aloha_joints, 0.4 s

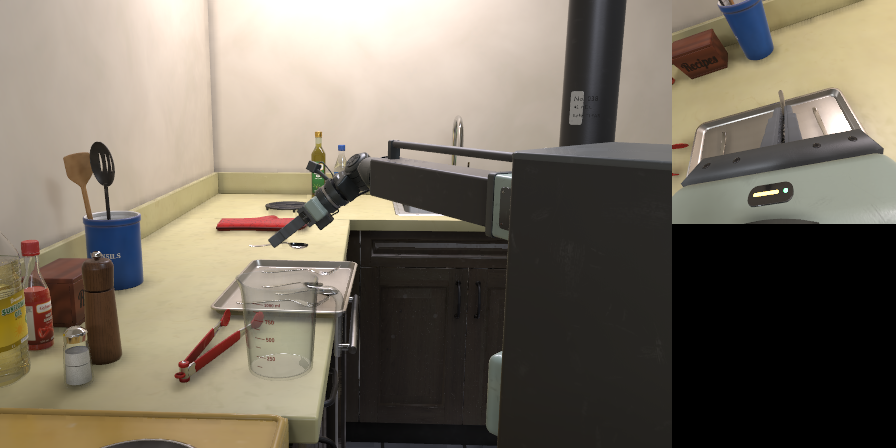R joints -73 357 46 -64 -67, 174 996 102, -49 61 -63, 78 63 0, 5. Torso joints 673. Camera -654 -128 410, 66 73 -19, 74 -67 0
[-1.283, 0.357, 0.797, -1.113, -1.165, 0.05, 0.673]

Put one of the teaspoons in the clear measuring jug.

[-1.285, 0.358, 0.778, -1.118, -1.155, 0.00, 0.721]
